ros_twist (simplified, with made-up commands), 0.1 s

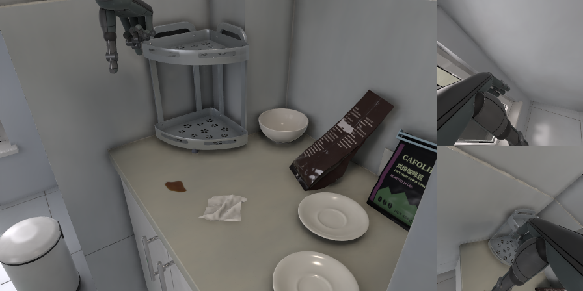R 476 -526 1171, 0 0 -100, 100 0 0, 80, tips 18 -13 147, 19 119 149, 7 51 91, -12 47 80, -26 46 74. L 688 495 1151, 0 0 -100, -100 0 0, 114, tips 18 13 147, 25 -124 148, 5 -124 149, -15 -125 145, -33 -123 122. Camera -218 -909 1405, 82 21 -54, 22 -97 -3

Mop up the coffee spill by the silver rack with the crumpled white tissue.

right_twist: {linear: {x: -0.024, y: -0.049, z: -0.094}, angular: {x: 0.00, y: 0.01, z: -0.13}}
right_gripper: {position: 0.076}
right_thumb: {thumb_x: 0.001, thumb_y: 0.034, thumb_z: 0.005}
right_index: {index_x: -0.001, index_y: -0.035, index_z: 0.000}
right_middle: {middle_x: 0.000, middle_y: 0.000, middle_z: 0.000}
right_ring: {ring_x: 0.000, ring_y: 0.000, ring_z: 0.000}
right_little: {little_x: 0.000, little_y: 0.000, little_z: 0.000}
left_twist: {linear: {x: 0.000, y: 0.000, z: 0.000}, angular: {x: 0.00, y: 0.00, z: 0.00}}
left_gripper: {position: 0.114}
left_thumb: {thumb_x: 0.000, thumb_y: 0.000, thumb_z: 0.000}
left_index: {index_x: 0.000, index_y: 0.000, index_z: 0.000}
left_middle: {middle_x: 0.000, middle_y: 0.000, middle_z: 0.000}
left_ring: {ring_x: 0.000, ring_y: 0.000, ring_z: 0.000}
left_little: {little_x: 0.000, little_y: 0.000, little_z: 0.000}
